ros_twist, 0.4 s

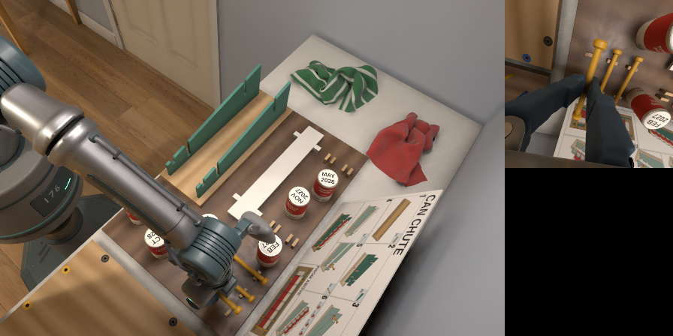R 693 -128 96, 1 0 -100, 33 94 0, 8. Base. Camera 786 -283 885, -13 50 -86, 94 33 5

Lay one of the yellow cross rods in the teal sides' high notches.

twist: {linear: {x: -0.024, y: 0.158, z: 0.068}, angular: {x: 0.00, y: 0.00, z: 0.00}}
gripper: {position: 0.000}
cmd_vel: {linear: {x: 0.000, y: 0.000}, angular: {z: 0.000}}
